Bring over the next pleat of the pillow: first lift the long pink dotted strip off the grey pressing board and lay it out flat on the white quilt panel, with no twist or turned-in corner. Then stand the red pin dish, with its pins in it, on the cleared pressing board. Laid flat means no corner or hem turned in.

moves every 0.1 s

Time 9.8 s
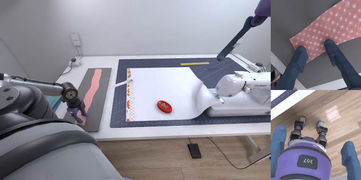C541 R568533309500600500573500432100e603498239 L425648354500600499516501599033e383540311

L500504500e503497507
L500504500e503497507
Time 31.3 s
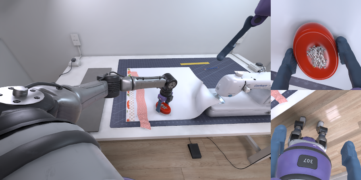C541 R568533309500600500573500432100e603498239 L549649376500600501577500563071e476578348

L497472500
L491467499e484486510
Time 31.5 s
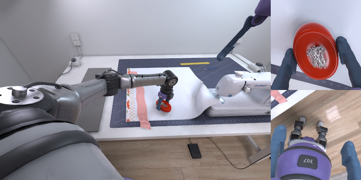C541 R568533309500600500573500432100e603498239 L549643376500600501577499563071e474576349

L473472499499497500500e467487511
L454482498499494500500
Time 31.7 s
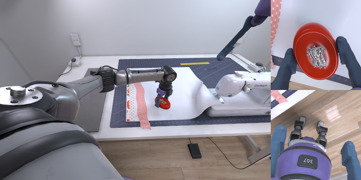C541 R568533309500600500573500432100e603498239 L543637376500600501576499565071e467573352

L442492496499493500500
L437497496499492500500
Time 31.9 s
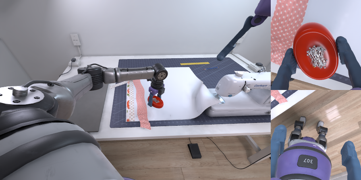C541 R568533309500600500573500432100e603498239 L531635375501600501573499569071e454572353

L435500495499492501500
L435501495500492501500
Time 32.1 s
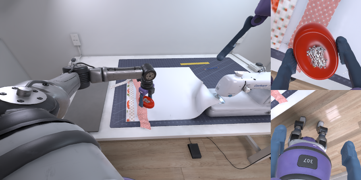C541 R568533309500600500573500432100e603498239 L517634374500600501568499573071e440569352

L435501496500492500500
L435500496499493500500
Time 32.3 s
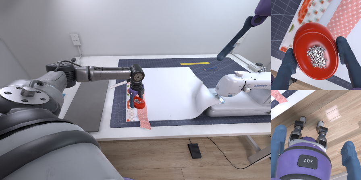C541 R568533309500600500573500432100e603498239 L502635373500600501564499577071e427565349

L435500496499493500500
L436500496499492500500
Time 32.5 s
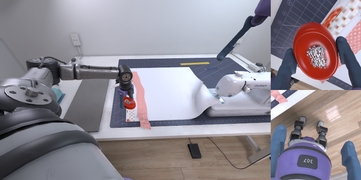C541 R568533309500600500573500432100e603498239 L488635373500600501559499580071e416558345

L437499496500492501500
L436499496500493501500
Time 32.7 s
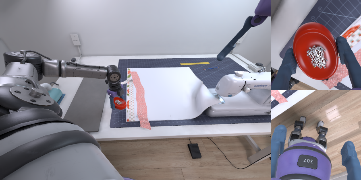C541 R568533309500600500573500432100e603498239 L474635372500600501554499584071e406549340

L436500496499493500500
L436500496499492500500
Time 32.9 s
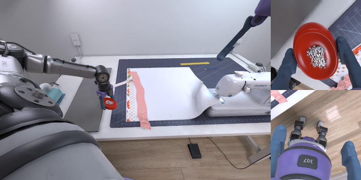C541 R568533309500600500573500432100e603498239 L460635371500600500550500587071e400539335

L436499496500492500500
L437499496500493500500e486466478
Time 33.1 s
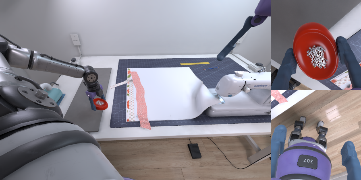C541 R568533309500600500573500432100e603498239 L445635370500600500544500590071e396530331

L442501496500493501500
L450505497500493501500
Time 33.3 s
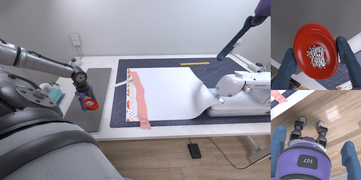C541 R568533309500600500573500432100e603498240 L432635370500600500539499592071e394524326

L463515497500495501500
L478523498
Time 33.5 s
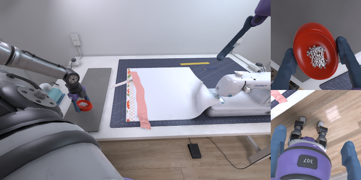C541 R568533309500600500573500432100e603498240 L424638369500600501535500594071e393522325

L491524499
L498519500
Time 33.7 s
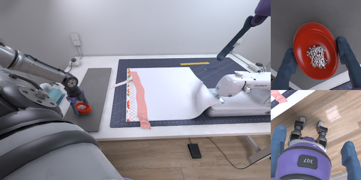C541 R568533309500600500573500432100e603498239 L421643369500600500535500594071e394525327

L500514500
L500511500
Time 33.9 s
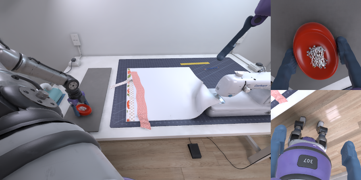C541 R568533309500600500573500432100e603498239 L421647369500600500535500594071e394527328

L500507500
L500502500500500500525
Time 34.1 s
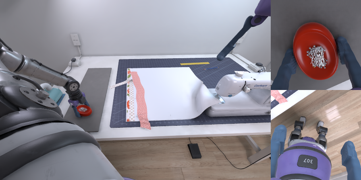C541 R568533309500600500573500432100e603498239 L421648369500600501535500594071e395529329

hold
hold
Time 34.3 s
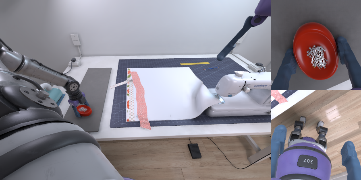C541 R568533309500600500573500432100e603498240 L421648369500600501535500594071e395529329

hold
hold
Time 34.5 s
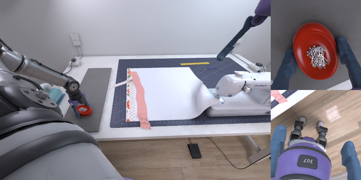C541 R568533309500600500573500432100e603498239 L421648369500600501535500594071e395529329

hold
hold
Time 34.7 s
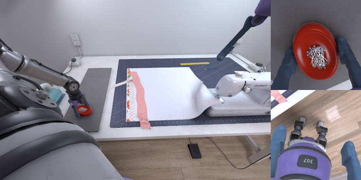C541 R568533309500600500573500432100e603498239 L421648369500600501535500594076e395529329

hold
hold
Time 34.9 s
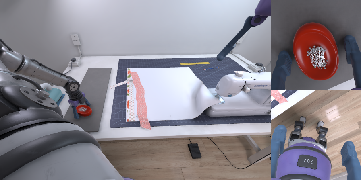C541 R568533309500600500573500432100e603498239 L421649369500600500535500594096e395529329

hold
L500499500
L500492500
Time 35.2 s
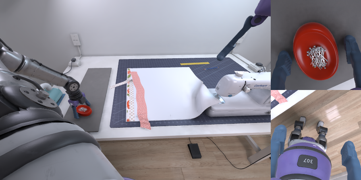C541 R568533309500600500573500432100e603498239 L421649369499600500535500594096e395529329

L500484500
L500474500
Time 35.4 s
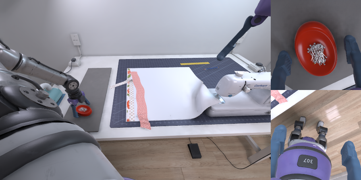C541 R568533309500600500573500432100e603498239 L421646369500600500535500594096e394526328

L500466499
L500460497
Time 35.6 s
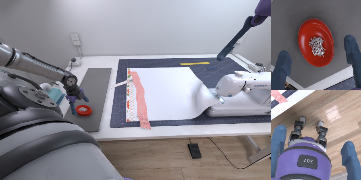C541 R568533309500600500573500432100e603498239 L421638369499600501535500594096e393521325

L501457494
L500460492
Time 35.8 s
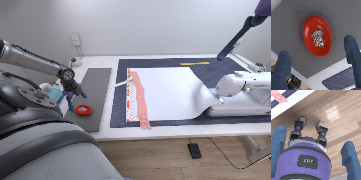C541 R568533309500600500573500432100e603498239 L421628367499600501535499594096e392515320

L500467491
L500476492
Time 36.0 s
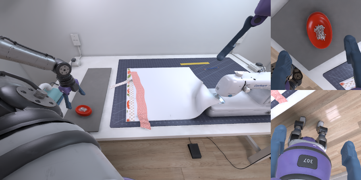C541 R568533309500600500573500432100e603498240 L421620365499600501535499594096e391510316

L501484495
L500492497
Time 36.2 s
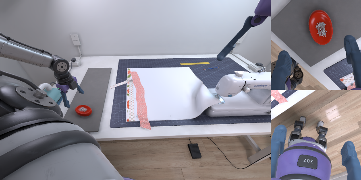C541 R568533309500600500573500432100e603498240 L421616364499600501535499594096e391507313

hold
hold
